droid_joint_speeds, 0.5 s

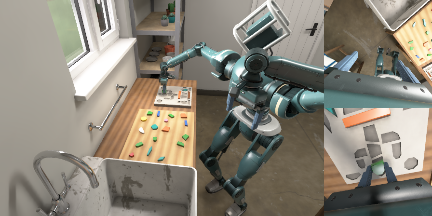R joints 89 103 -114 84 -88 66 -165, 247 -645 68, -1 0 -100, 57 82 -1, 34. L joints 149 48 -119 101 -50 101 -132, 381 239 451, 0 0 -100, 0 -100 0, 110. Torso joints 400. Base. Camera 867 614 887, -35 -74 -58, -90 44 -3

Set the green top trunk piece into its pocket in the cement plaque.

[-0.01, -0.02, -0.03, -0.02, 0.01, -0.04, 0.00, 1.00, 0.00, 0.00, 0.00, 0.00, 0.00, 0.00, 0.00, 0.00, 0.000, 0.000, 0.000, 0.000]
